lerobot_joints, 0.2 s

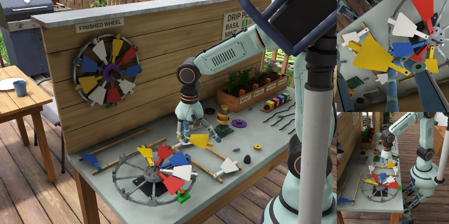R joints -13 -3 117 -3 57 -2, 343 79 1020, 0 -1 -100, 95 30 0, 72, tips 0 -108 131, 11 3 147, -11 4 147. Torso joints 219. Base. Camera -97 822 1607, 50 -71 -49, -82 -58 0
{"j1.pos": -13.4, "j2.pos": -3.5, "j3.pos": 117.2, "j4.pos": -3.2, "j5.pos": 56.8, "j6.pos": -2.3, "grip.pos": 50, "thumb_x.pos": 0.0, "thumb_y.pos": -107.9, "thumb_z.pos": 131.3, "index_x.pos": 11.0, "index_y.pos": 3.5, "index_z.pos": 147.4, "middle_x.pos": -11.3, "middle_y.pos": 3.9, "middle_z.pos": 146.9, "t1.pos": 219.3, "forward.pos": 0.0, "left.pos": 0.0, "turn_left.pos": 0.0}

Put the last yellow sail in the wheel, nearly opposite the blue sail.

{"j1.pos": -18.3, "j2.pos": 0.1, "j3.pos": 112.0, "j4.pos": -3.4, "j5.pos": 58.8, "j6.pos": 27.5, "grip.pos": 40, "thumb_x.pos": 0.0, "thumb_y.pos": -107.2, "thumb_z.pos": 131.3, "index_x.pos": -7.6, "index_y.pos": 1.5, "index_z.pos": 137.9, "middle_x.pos": 7.4, "middle_y.pos": 2.6, "middle_z.pos": 137.5, "t1.pos": 219.3, "forward.pos": -0.2, "left.pos": -0.1, "turn_left.pos": 0.0}
